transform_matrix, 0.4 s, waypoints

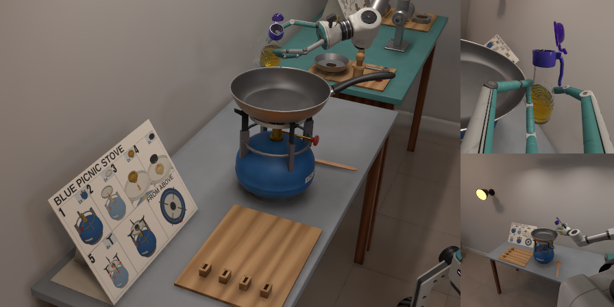R 770 -340 393, 98 -7 -19, -6 -100 4, 37, tips 0 -16 196, 9 39 197, -7 -17 190. Base. Camera 1377 1233 1089, -25 -81 -53, -96 28 1
matrix: 0.191 -0.059 0.980 0.770 0.029 -0.997 -0.066 -0.340 0.981 0.041 -0.189 0.393; gripper: 0.037; thumb: 0.000 -0.016 0.196; index: 0.009 0.039 0.197; middle: -0.007 -0.017 0.190
base: 0.000 0.000 0.000

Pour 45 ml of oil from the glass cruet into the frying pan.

matrix: 0.110 0.017 0.994 0.777 0.163 -0.987 -0.002 -0.341 0.980 0.162 -0.111 0.403; gripper: 0.022; thumb: 0.000 0.008 0.187; index: -0.018 -0.013 0.180; middle: 0.014 -0.008 0.184
